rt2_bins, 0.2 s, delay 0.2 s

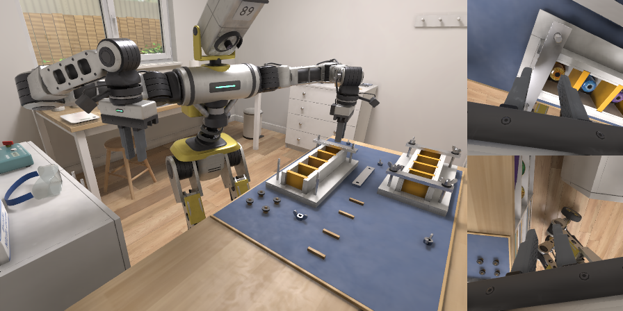R 330 -350 202, 0 0 -100, -78 -62 0, 22. L 338 341 117, 0 0 -100, 47 -88 0, 37. Base. Camera 904 -432 452, -78 46 -42, 50 86 1

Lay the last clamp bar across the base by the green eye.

0 128 128 128 128 128 128 205 149 128 132 128 128 191 162 128 128 128
